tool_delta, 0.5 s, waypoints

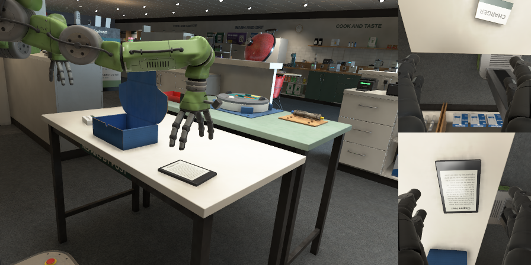R -2 261 814, 0 100 0, -59 0 -80, 126, tips 18 -72 147, 18 72 147, -18 72 147, -18 -72 147. L -650 185 1353, 0 100 0, 72 0 -69, 126, tips 18 74 147, 18 -74 147, -18 -74 147, -18 74 147. Base. Camera 389, 2 28 96, 100 -7 0

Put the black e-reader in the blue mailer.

R501501500500500500500t500500500i500500500m500500500r500500500 L499501499500500500500 B511530493
